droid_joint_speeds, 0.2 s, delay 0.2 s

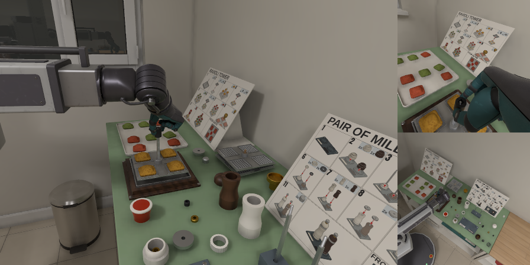R joints -7 90 50 43 -78 -37, 573 216 161, -33 30 -89, 66 75 0, 2, tips 16 31 122, 16 62 122, 7 33 70, -8 28 64, -17 31 57. Torso joints 688. Base. Camera 651 -471 452, 6 92 -40, 100 -5 4

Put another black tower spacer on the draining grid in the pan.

[0.00, -0.21, 0.004, 0.04, 0.15, -0.15, 1.00, 0.000, 0.000, 0.000, 0.000, 0.000, 0.000, 0.000, 0.000, 0.000, 0.000, 0.000, 0.000, 0.000, 0.000, 0.000, 0.000, 0.000, 0.000, 0.00]
